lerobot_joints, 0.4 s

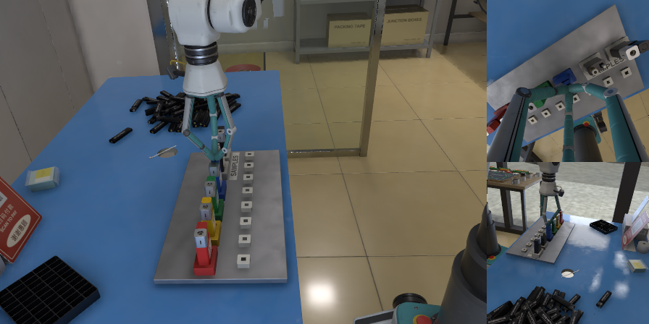R joints 104 37 -103 114 91 -80 -142, 564 -92 108, 0 0 -100, -78 -62 0, 0, tips 0 -3 199, 5 3 199, -3 4 199. Torso joints 246. Base. Camera 338 584 538, 20 -82 -54, -98 -20 -6
{"j1.pos": 104.2, "j2.pos": 36.9, "j3.pos": -102.7, "j4.pos": 114.2, "j5.pos": 91.2, "j6.pos": -80.0, "j7.pos": -141.8, "grip.pos": 0, "thumb_x.pos": 0.0, "thumb_y.pos": -2.8, "thumb_z.pos": 198.6, "index_x.pos": 5.2, "index_y.pos": 3.2, "index_z.pos": 198.7, "middle_x.pos": -3.2, "middle_y.pos": 4.0, "middle_z.pos": 199.3, "t1.pos": 246.1, "forward.pos": 0.0, "left.pos": 0.0, "turn_left.pos": 0.0}

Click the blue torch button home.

{"j1.pos": 110.9, "j2.pos": 39.5, "j3.pos": -98.4, "j4.pos": 120.8, "j5.pos": 98.8, "j6.pos": -85.0, "j7.pos": -138.4, "grip.pos": 47, "thumb_x.pos": 0.0, "thumb_y.pos": -47.2, "thumb_z.pos": 201.4, "index_x.pos": 48.4, "index_y.pos": 28.0, "index_z.pos": 200.3, "middle_x.pos": -47.8, "middle_y.pos": 27.6, "middle_z.pos": 200.3, "t1.pos": 248.0, "forward.pos": 0.5, "left.pos": 0.0, "turn_left.pos": 0.0}
